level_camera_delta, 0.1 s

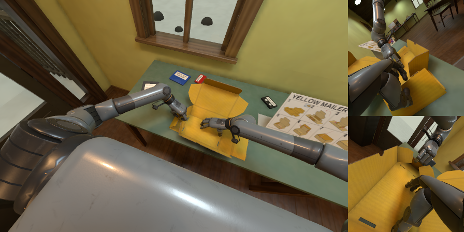R 232 680 288, -2 100 3, -87 -4 49, 96, tips 17 -14 121, 29 106 123, 6 107 124, -18 107 121. L 41 648 361, 14 99 -6, -89 15 43, 9, tips 17 -28 107, 26 -64 109, 6 -43 74, -13 -40 65. Base. Head 21 60. Camera 696, 0 87 50, 100 0 0

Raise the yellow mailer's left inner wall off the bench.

R501518497497499499493t498506501i500500500m500497502r500500500 L501502503499500500502t500502501i500499500m500500501r500500502 B500500500
